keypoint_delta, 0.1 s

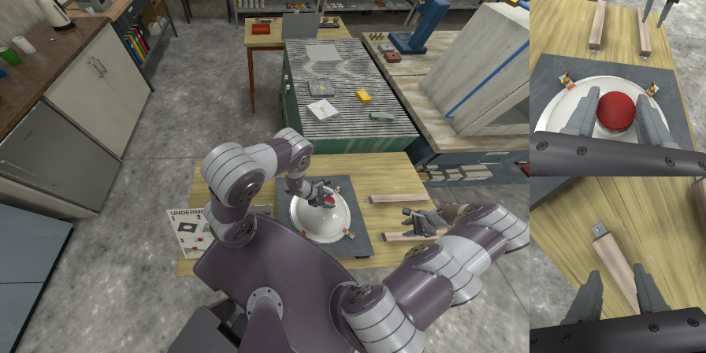R 646 818 191, -1 100 0, 27 0 96, 42. L 290 733 298, 82 58 -3, -4 0 -100, 48. Base. Head 34 60. Camera 946, 0 87 50, 100 0 0

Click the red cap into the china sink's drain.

R500500500501501501501501501 L501504499499501510498501491 B500500500 E500500
